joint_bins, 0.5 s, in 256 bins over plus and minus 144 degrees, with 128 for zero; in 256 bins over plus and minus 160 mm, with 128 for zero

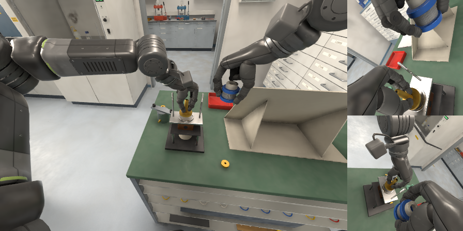R joints 113 31 -71 100 98 -80 22, 442 -19 273, 0 0 -100, 60 80 0, 34, tips 15 21 124, 24 70 126, 6 71 125, -10 43 56, -22 42 51. L joints 129 43 -109 110 94 -55 35, 483 102 174, 0 1 -100, -82 57 0, 5, tips 16 -34 124, 23 -54 125, 6 -54 125, -10 -43 56, -22 -42 51. Torso joints 246. Base. Head 18 37. Camera 117 27 463, 71 24 -66, 30 -95 -3

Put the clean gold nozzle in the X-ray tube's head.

128 128 128 128 128 128 128 52 128 128 128 128 128 128 128 128 128 128 128 128 128 128 128 127 129 127 130 123 131 132 0 127 129 129 128 128 128 128 129 128 128 128 128 128 128 128 128 128 128 128 128 128
